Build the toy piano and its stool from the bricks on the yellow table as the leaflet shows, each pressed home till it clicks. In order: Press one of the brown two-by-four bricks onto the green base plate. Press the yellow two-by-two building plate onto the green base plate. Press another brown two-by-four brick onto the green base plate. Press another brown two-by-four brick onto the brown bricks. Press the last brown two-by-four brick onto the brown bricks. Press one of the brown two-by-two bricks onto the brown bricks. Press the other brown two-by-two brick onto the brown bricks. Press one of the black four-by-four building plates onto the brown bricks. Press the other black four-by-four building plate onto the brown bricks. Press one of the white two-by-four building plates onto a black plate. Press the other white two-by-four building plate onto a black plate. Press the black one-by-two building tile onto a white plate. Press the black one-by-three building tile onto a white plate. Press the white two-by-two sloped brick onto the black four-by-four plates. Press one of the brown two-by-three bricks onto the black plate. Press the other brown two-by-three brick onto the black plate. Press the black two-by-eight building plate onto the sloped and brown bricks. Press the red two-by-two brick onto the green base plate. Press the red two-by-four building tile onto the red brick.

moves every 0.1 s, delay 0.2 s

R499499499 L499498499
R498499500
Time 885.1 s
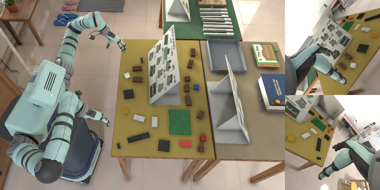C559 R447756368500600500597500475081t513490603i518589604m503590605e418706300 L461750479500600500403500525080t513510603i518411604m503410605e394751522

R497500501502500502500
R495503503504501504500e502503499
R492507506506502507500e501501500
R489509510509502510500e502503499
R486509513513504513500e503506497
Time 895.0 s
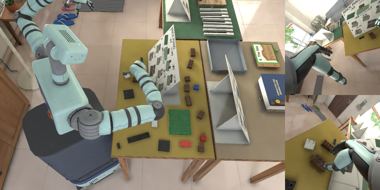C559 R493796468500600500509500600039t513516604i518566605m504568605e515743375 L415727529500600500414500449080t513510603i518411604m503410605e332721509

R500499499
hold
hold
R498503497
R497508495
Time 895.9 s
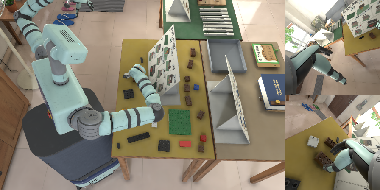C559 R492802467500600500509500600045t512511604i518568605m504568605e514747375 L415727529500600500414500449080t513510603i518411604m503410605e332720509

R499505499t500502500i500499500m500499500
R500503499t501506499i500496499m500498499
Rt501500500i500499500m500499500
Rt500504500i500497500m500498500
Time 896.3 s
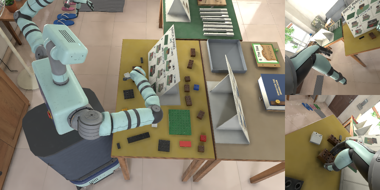C559 R492807467500600500509500600036t512515604i518564605m504563605e513750375 L415727529500600500414500449080t513510603i518411604m503410605e332720509

Rt500500501i500500501
Rt500504500i500496500m500495500
Rt500504500i500495500
Rt500502500i500495500m500495500
Rt500503500i500499500m500500499
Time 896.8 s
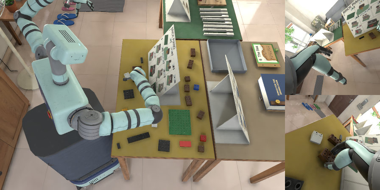C559 R492808467500600500509500600031t513518605i518561605m504562605e513751374 L415727529500600500414500449080t513510603i518411604m503410605e332720509

Rt500508498i500497499m500500499
Rt501513497i500495498m500499499
Ri500494498m500497499
Ri500492498m500495499
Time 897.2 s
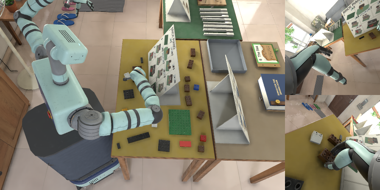C559 R492808467500600500509500600029t513518605i518559606m504560605e513751374 L415727529500600500414500449080t513510603i518411604m503410605e332720509

hold
hold
R499495499m500496499
R499491499
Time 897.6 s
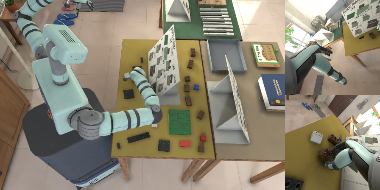C559 R492808467500600500509500600027t513520604i518560605m504560605e513751374 L415727529500600500414500449080t513510603i518411604m503410605e332720509

R500489498
R500487497500501500500
R500485488501505500500
R502482476500509500500
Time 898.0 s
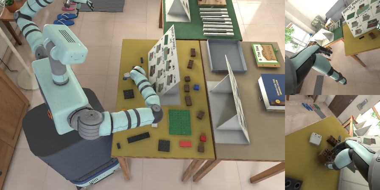C559 R492805467500600500509500600027t513520604i518559605m504560605e514749374 L415727529500600500414500449080t513510603i518411604m503410605e332720509

R505476463500515500500
R507471454500519500500
R511470449499522500500
R515469448499524500500
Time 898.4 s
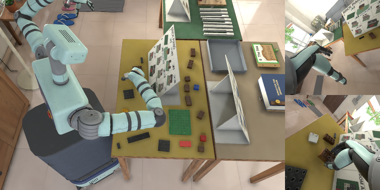C559 R493797457500600501524499597027t513520604i518559605m503560605e517745366 L415727529500600500414500449080t513510603i518411604m503410605e332721509

R519469449499525500500e504468462
R522469450499525501500
R526470452499525501500
R531472453499526500500
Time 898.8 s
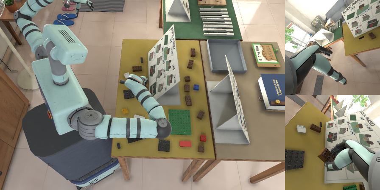C559 R500784435500600501556499583027t513520604i518559605m503560605e520734348 L415727529500600500414500449080t513510603i518411604m503410605e332721509

R536478456498527500500
R539487459498527500500
R539509464499525500500
R538531470499522500500
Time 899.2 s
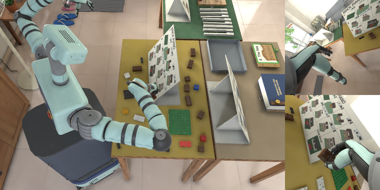C559 R512774417500600501581500559027t513520604i518559605m503560605e517721330 L415727529500600500414500449080t513510603i518411604m503410605e332721509

R539540474499521500500
R539540476500520500500
R536537479500517499500
R532533483500515499500
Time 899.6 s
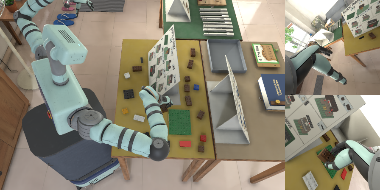C559 R531783402499600500597501522027t513520604i518559605m503560605e515724323 L415727529500600500414500449080t513510603i518411604m503410605e332720509

R524526488500511499500
R516518492500508499500
R508512496
R502509499
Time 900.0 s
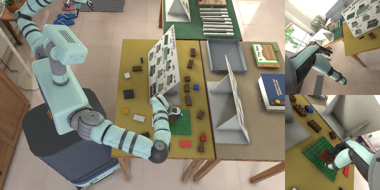C559 R544797395499600500600501502027t513520604i518559605m503560605e515731323 L415727529500600500414500449080t513510603i518411604m503410605e332721509

R499506499
R499504499
hold
hold
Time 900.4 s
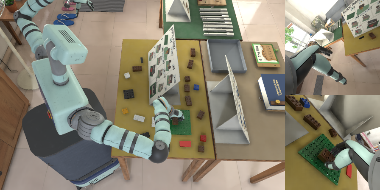C559 R547803394499600500600501497027t513520604i518559605m503560605e515734324 L415727529500600500414500449080t513510603i518411604m503410605e332721509

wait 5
R499500497
R498501495
hold
R499500498
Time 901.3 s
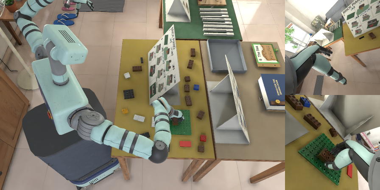C559 R547804394500600500600500497027t513520604i518559605m503560605e515735324 L415727529500600500414500449080t513510603i518411604m503410605e332720509

R499501499
R499502499
R499502499
R500502499
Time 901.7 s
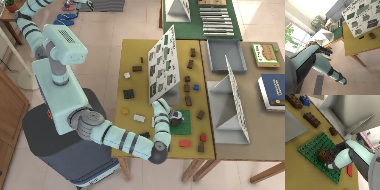C559 R547805393500600500600500497027t513520604i518559605m503560605e515735323 L415727529500600500414500449080t513510603i518411604m503410605e332720509

R500503499e501500503
Re501500503
R499503499
hold
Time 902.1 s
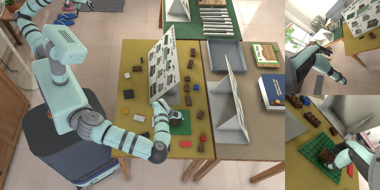C559 R547805393500600500600500497027t513520604i518559605m503560605e515735324 L415727529500600500414500449080t513510603i518411604m503410605e332720509

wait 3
R499501499
R499500500
R498501500
R497501500
hold
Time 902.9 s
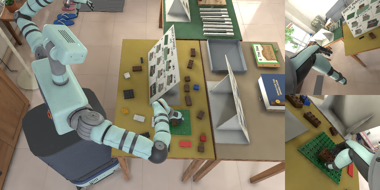C559 R547805393500600500600500497027t513520604i518559605m503560605e515735324 L415727529500600500414500449080t513510603i518411604m503410605e332720509

R498500500
R499500500
R500502500
R500503499
hold
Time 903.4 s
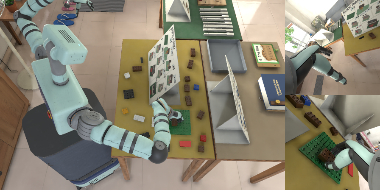C559 R547805393500600500600500497027t513520604i518559605m503560605e515735324 L415727529500600500414500449080t513510603i518411604m503410605e332720509

R500502499500501500500
hold
hold
Rt502515497i499491499m501495499
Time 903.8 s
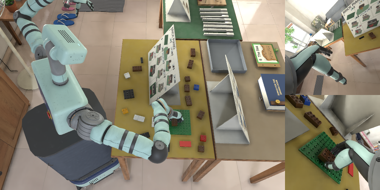C559 R547805393500600500600500496027t513520604i518559605m503560605e515735324 L415727529500600500414500449080t513510603i518411604m503410605e332720509

R500503499t504526492i499484496m501491498
R500505499t505535485i499478492m500488496
R500508499
R500511499t505535485i499478492m500488496
R500513499t504535485i499478492
R500513498
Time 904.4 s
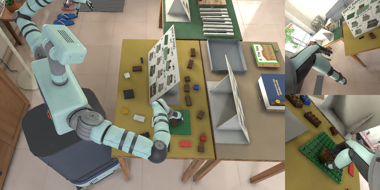C559 R547806393500600500600500496025t513520604i518558605m503558604e515736324 L414727529501600500414501449080t513510603i518411604m503410605e332720509

R500511498
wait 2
R500508498t502519495i500488497m500494499
R500505498t500499500i500499500m500499500
R500503499i500501500m500501500
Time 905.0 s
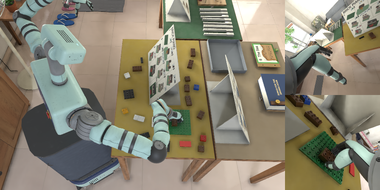C559 R547807393501600500600499496025t512520604i518558605m504558604e515736324 L414727529501600500414501449080t513510603i518411604m503410605e332720509

R499501499t500499500i500502500m500502500
R499500498t500499500i500503500m500503500
R499499498t500498500i500503500m500503500
R499496499t500493500i500508501m500507500
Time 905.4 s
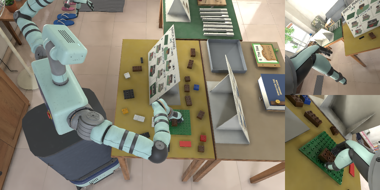C559 R547807393500600500600500496028t512518604i518558604m504559605e515736324 L415727529500600500414500449080t513510603i518411604m503410605e332720509

R500492499i500508501
R500485499t500497500i500504500m500503500
R499481499i500499500m500499501
R499487499t500502500i500498500
